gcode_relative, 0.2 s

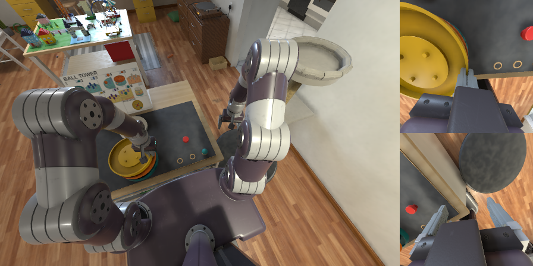R 345 -317 922, 0 0 -100, -41 -91 0, 94. L 344 109 908, 0 1 -100, -27 -96 -1, 5. Base. Camera 5 -24 1569, 48 -17 -86, -34 -94 0

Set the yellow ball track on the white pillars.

T2 G91 G1 X0.5 Y-0.4 Z-2.4 A0.0 B0.0 C0.0 S0.0
